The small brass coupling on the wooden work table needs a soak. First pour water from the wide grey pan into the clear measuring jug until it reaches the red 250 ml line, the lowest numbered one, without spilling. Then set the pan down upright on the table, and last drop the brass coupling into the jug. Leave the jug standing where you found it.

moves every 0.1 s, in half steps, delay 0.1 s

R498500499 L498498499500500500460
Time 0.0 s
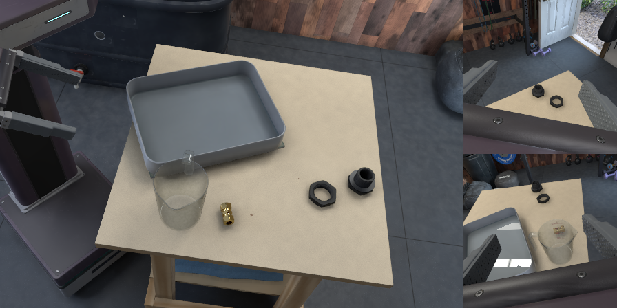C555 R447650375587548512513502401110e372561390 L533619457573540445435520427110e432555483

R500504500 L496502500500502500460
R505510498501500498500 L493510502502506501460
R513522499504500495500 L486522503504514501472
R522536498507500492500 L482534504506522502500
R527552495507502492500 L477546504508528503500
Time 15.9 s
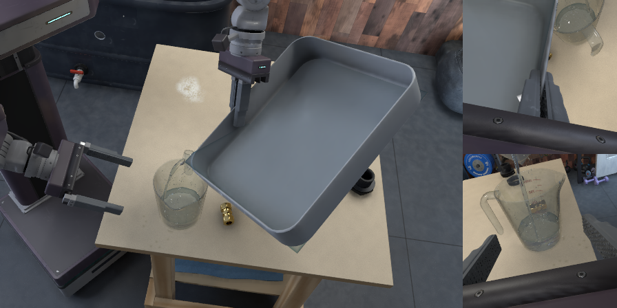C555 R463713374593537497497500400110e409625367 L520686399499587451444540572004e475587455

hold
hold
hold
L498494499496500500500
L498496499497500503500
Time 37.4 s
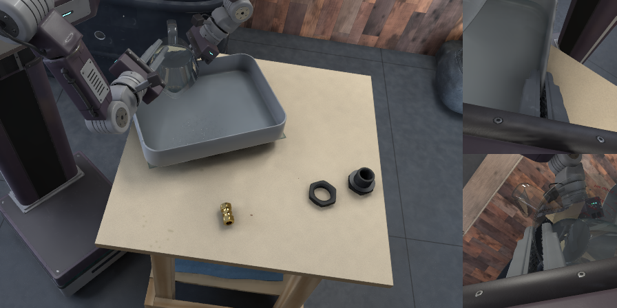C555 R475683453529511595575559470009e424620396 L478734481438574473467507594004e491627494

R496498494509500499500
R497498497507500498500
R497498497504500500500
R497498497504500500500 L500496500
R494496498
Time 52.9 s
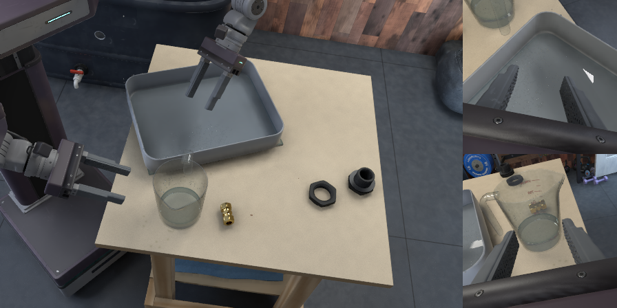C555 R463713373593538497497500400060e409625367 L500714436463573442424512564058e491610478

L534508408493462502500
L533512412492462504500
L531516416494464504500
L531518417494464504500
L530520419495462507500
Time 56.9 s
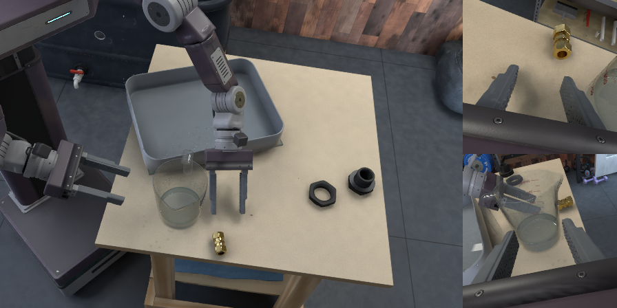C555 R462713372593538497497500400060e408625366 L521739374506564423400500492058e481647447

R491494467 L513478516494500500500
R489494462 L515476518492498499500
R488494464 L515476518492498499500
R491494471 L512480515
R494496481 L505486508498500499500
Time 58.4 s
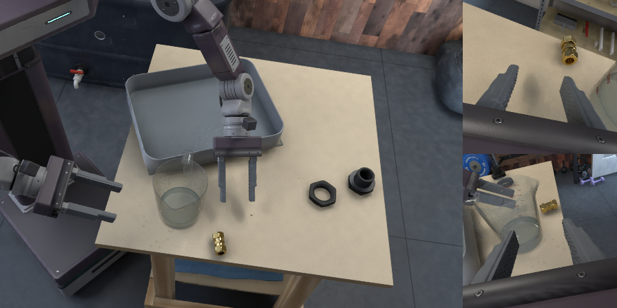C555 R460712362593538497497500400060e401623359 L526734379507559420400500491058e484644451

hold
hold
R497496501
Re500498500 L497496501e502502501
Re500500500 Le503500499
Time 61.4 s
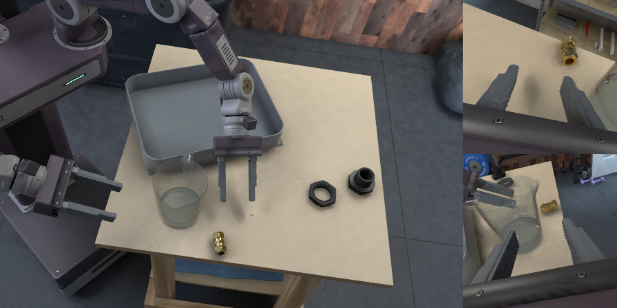C555 R460711362593538497497500400060e388623374 L525733379507559420400500491058e481646452

Re478512526 Le490518505
Re478514526 Le490518505
Re478514526 Le490518505
Re480514525 Le490516503
Re484514520 Le492516504
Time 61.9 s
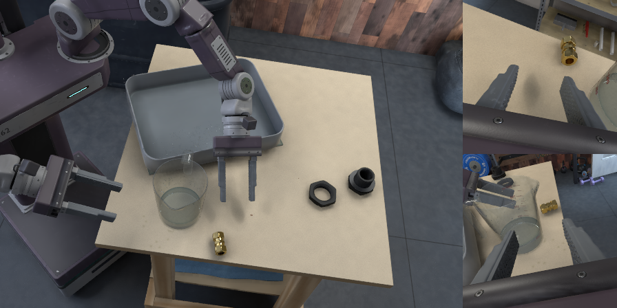C555 R460711362593538497497500400060e381627383 L525733379507559420400500491058e477650454

Re485514518 Le495514502
Re487512517 L498500499e494514504
Re489512513 Le495514502
R498500499e491510512 Le497512503
Re493510508
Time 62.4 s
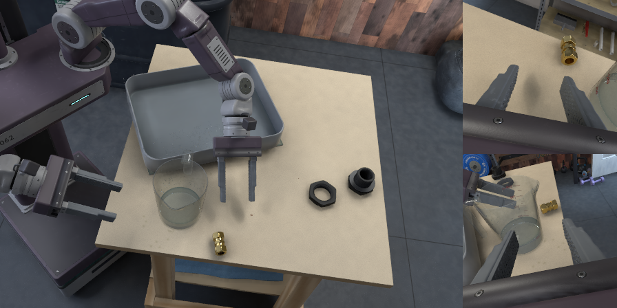C555 R460711362593538497497500400060e377630388 L525733379507559420400500491058e475653455

hold
Re496506505 L497500501e499508502
hold
hold
hold
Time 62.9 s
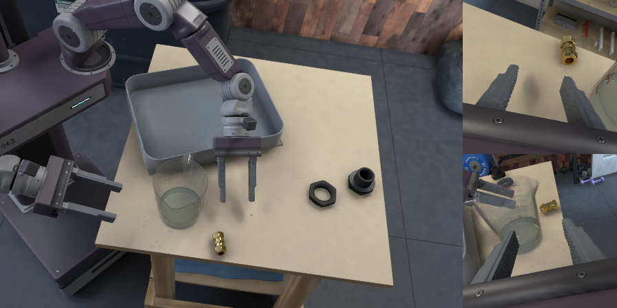C555 R460711362593538497497500400060e376631389 L525733379507559420400500491058e475654455

hold
L497498497498504499528
L495498490494506500500
L494500481491510501500
L491500471487516501500
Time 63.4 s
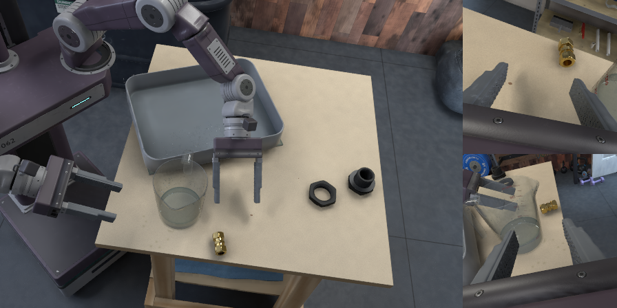C555 R460711362593538497497500400060e376631389 L525733377505557418400500494086e475655455

L492500465485520501500
L490498462483520500500
L489498462483520500500
L489498462483520500500
L490500464485518501500
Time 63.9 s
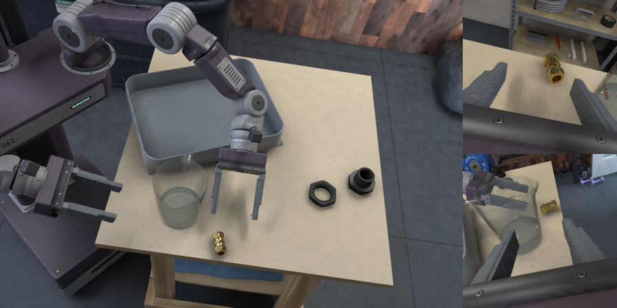C555 R460711362593538497497500400060e376631389 L523734367489545412401499512086e481668452

L490504464487516501500
L488510464491512501500
L486514463494506500500
L487516465
L490516469
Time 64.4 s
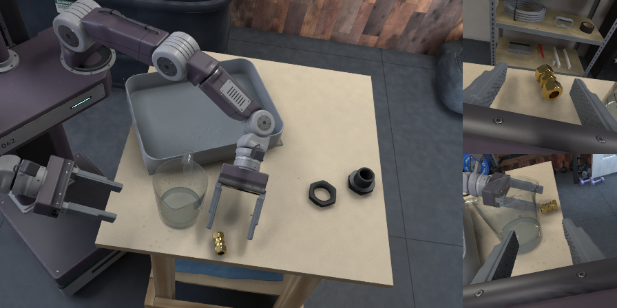C555 R460711362593538497497500400060e376631389 L520736358478538410403500524086e484684447

L491514473
L492512480
L494508487
L496504494
hold
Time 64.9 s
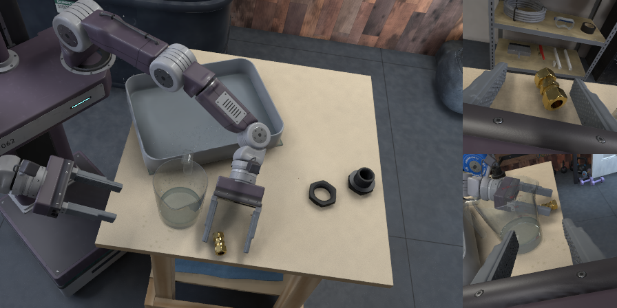C555 R460711362593538497497500400060e376631389 L519740352478537410403500523086e482691444

L498498499
hold
hold
hold
hold
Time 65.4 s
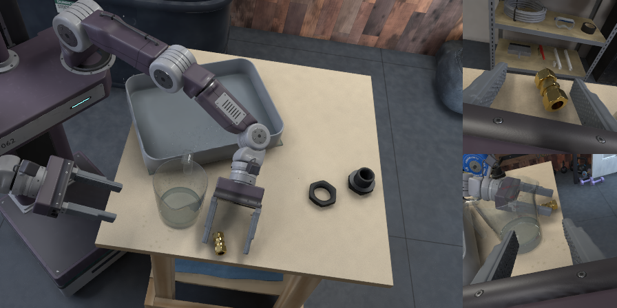C555 R460711362593538497497500400060e376631389 L519740351479537410403500523086e482691444

L497498503500500500460
L497498503500500500460
L499498502500500500460
L499498502500500500460
L497498501500500500460
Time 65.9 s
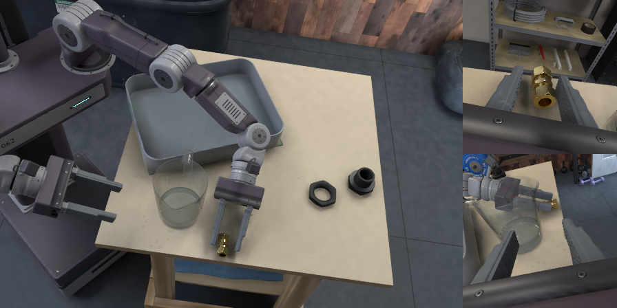C555 R460711362593538497497500400060e376631389 L519740352478537410403500523038e482691444

L497498501500500500462
hold
hold
hold
hold
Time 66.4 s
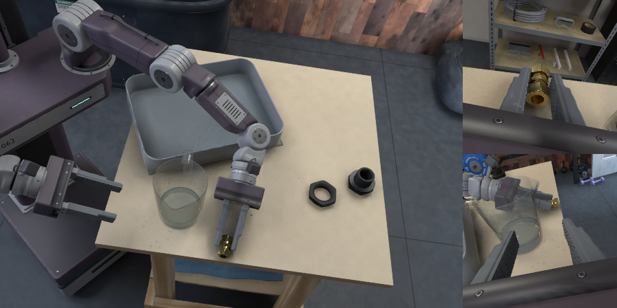C555 R460711362593538497497500400060e376631389 L519740352478537410403500523028e482691444

L497492501
L498482499
L500468500
L499454502
L499438504
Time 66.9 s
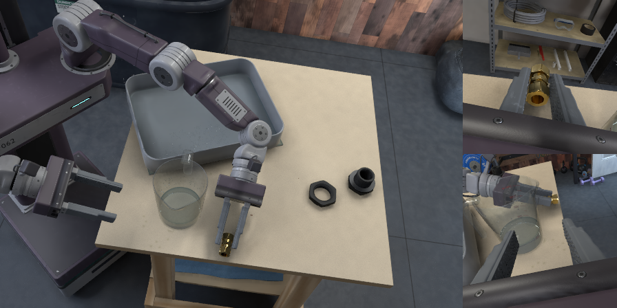C555 R460711362593538497497500400060e376631389 L519736351478537410403500523028e482689444

L497428503504498500500
L497426503511496498500
L494430504518494498500
L493436506524492498500
L491440507527492497500
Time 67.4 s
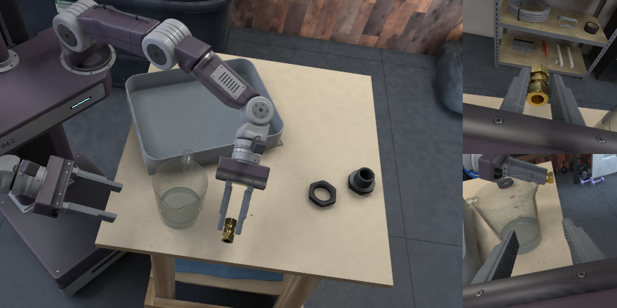C555 R460711362593538497497500400060e376631389 L519717352483548414402498519028e478670444

L488442510529490498500
L484444513529490498500
L479446518530490498500
L473450520530490498500
L464458523529490498500
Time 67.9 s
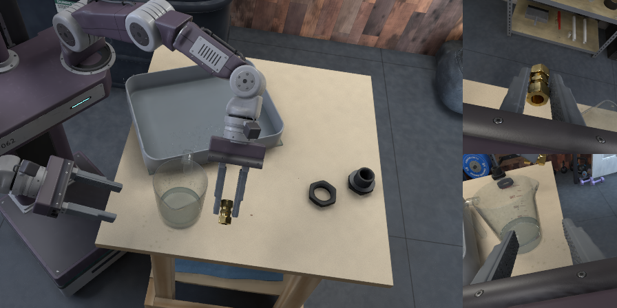C555 R460711362593538497497500400060e376631389 L515704355490568427401496510028e471659444

L456466526529490498500
L452474531530490498500
L449482534530490498500
L444490535530490498500
L444496537530490498500
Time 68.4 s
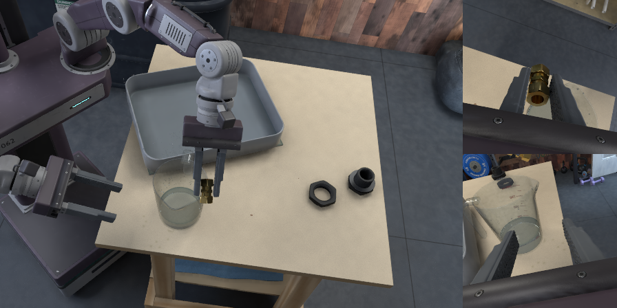C555 R460711362593538497497500400060e376631389 L504697363498585447400498499028e461648443

L449498534529492498500
L455500530524494498500
L466502522517496500500
L478502513510496502500
L489500507
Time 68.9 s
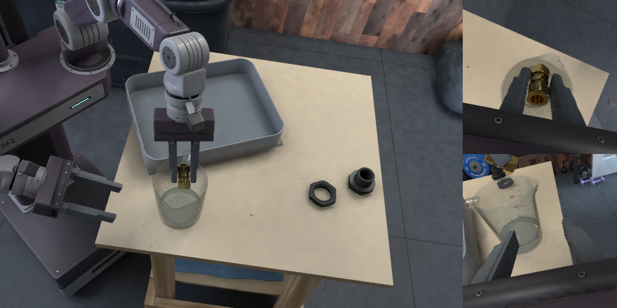C555 R460711362593538497497500400060e376631389 L493697370503594466400500492028e452642442

hold
hold
hold
hold
L499500504
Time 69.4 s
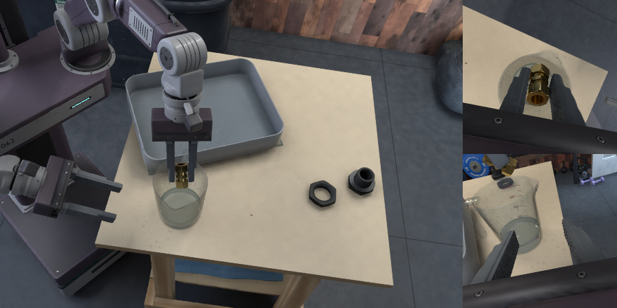C555 R460711362593538497497500400060e376631389 L492697370503594467400500491028e451642442

hold
hold
hold
L497508501
L497520501
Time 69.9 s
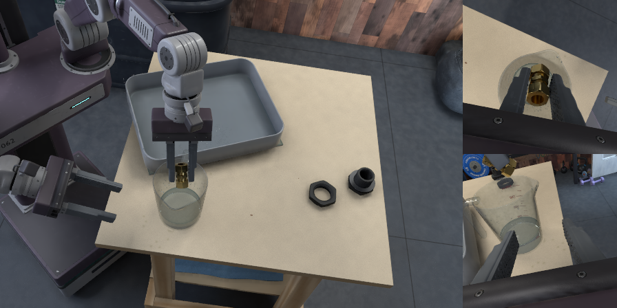C555 R460711362593538497497500400060e376631389 L492698370502594467400500491028e451642442

L499536502
L499552502
L499564502
L499568502
L499568504
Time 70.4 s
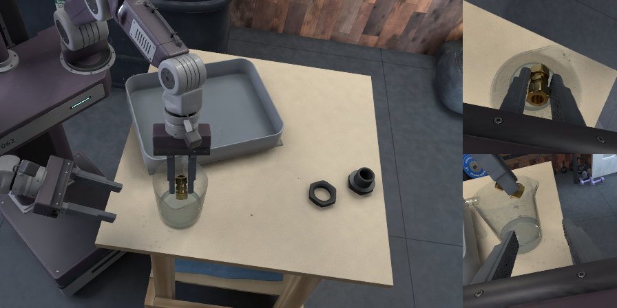C555 R460711362593538497497500400060e376631389 L492713370502594467400499491028e451642442

L499564504
L497556501
L497546501
L499530502
L499516502501500498511
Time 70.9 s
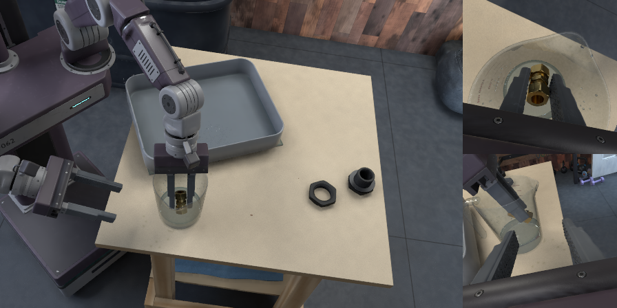C555 R460711362593538497497500400060e376631389 L492727370502594467400500491028e453644441

L499506504
hold
L499498502
hold
hold
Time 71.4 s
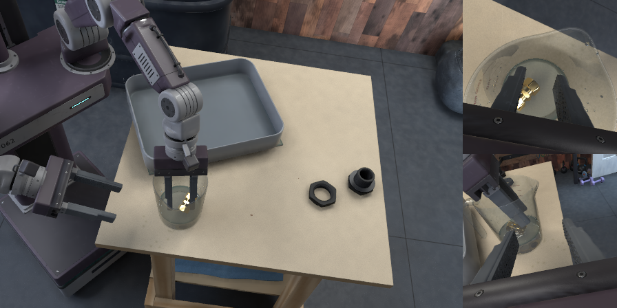C555 R460711362593538497497500400060e376631389 L492728370503594467400500491039e453644440

hold
L497490501
L497478501
L497460501
L499444502
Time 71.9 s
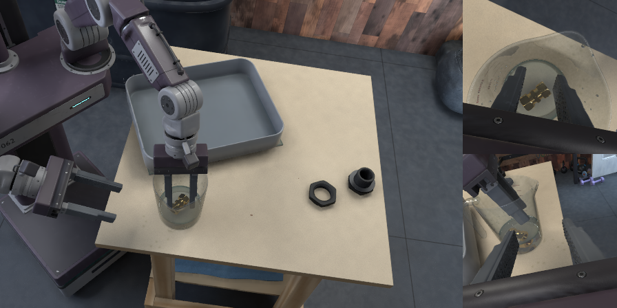C555 R460711362593538497497500400060e376631389 L492724370503594467400500491039e452643441

L499434502
L499430502
L499426502
L499426502
L497432501
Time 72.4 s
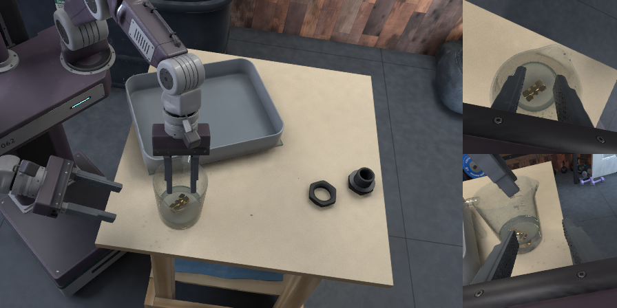C555 R460711362593538497497500400060e376631389 L492705370503594467400500491039e451641443

L497440501
L497454501
L499470502
L499486502
hold
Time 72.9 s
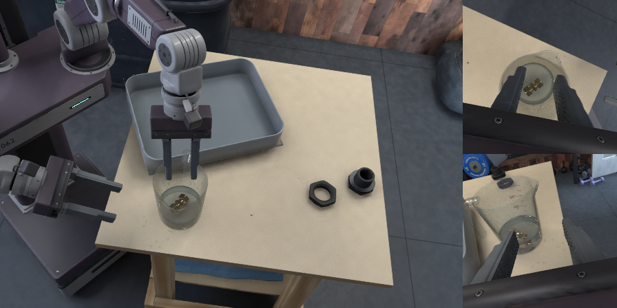C555 R460711362593538497497500400060e376631389 L492695370503594467400500491039e451642442

hold
hold
hold
hold
hold
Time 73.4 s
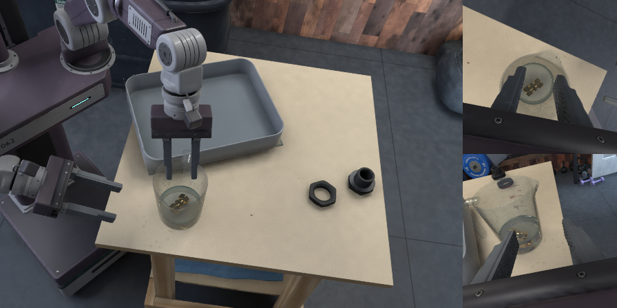C555 R460711362593538497497500400060e376631389 L492695370503594467400500491039e451642442

hold
hold
hold
hold
hold
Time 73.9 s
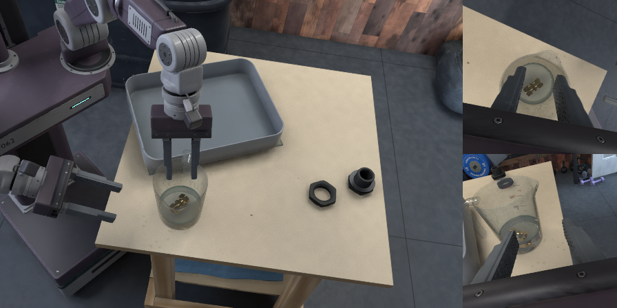C555 R460711362593538497497500400060e376631389 L492695370503594467400500491039e451642442

hold
hold
hold
hold
hold
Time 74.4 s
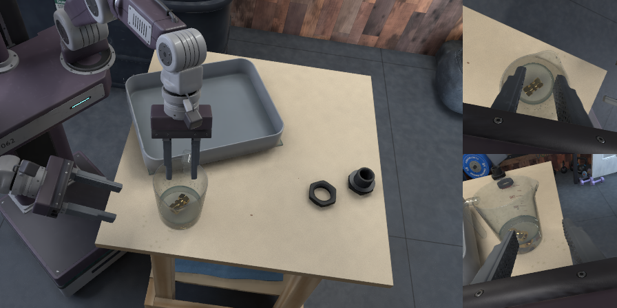C555 R460711362593538497497500400060e376631389 L492695370503594467400500491039e451642442

done
